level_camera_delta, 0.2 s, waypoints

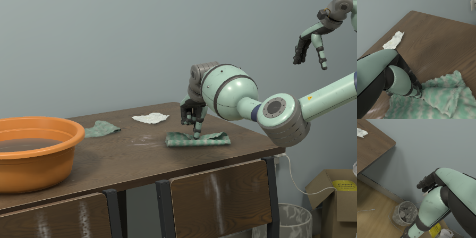R 398 323 1790, 0 100 0, -53 0 85, 96, tips 15 -12 123, 21 106 124, 4 106 125, -13 107 122. L 48 490 1607, 1 100 0, 35 -1 -94, 0, tips 10 -39 126, 17 -51 125, 6 -44 64, -10 -43 57. Camera 1261, 0 27 96, 100 1 0

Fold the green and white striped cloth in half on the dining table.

R500500500 L499498503500500500514t505515499i499478500m500501506r500503507
